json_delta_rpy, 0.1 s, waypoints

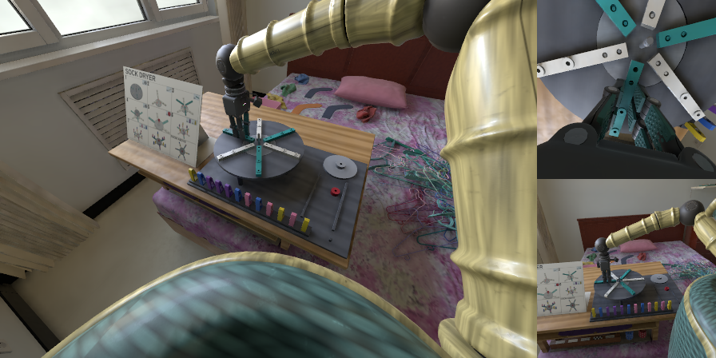R 618 344 120, -1 0 -100, -99 11 1, 18. Camera 122 29 522, 60 25 -76, 38 -93 0

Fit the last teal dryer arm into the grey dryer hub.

{"arm": {"position": {"x": 0.2, "y": 0.0, "z": -4.2}, "rotation": {"roll": 0.0, "pitch": -0.1, "yaw": -0.1}, "grip": 0.00}}
